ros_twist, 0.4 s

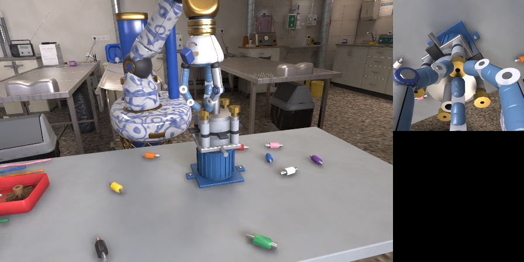R 548 134 1010, 0 0 -100, -89 -45 0, 15, tips 0 -15 147, 13 8 146, -13 7 146. Base. Camera 1085 -8 1160, -91 21 -36, 23 97 -3

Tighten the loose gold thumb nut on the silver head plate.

twist: {linear: {x: -0.002, y: 0.002, z: 0.071}, angular: {x: 0.01, y: -0.01, z: 0.12}}
gripper: {position: 0.041}
thumb: {thumb_x: 0.000, thumb_y: -0.039, thumb_z: 0.000}
index: {index_x: 0.034, index_y: 0.017, index_z: 0.001}
middle: {middle_x: -0.037, middle_y: 0.023, middle_z: 0.001}
cmd_vel: {linear: {x: 0.000, y: 0.000}, angular: {z: 0.000}}
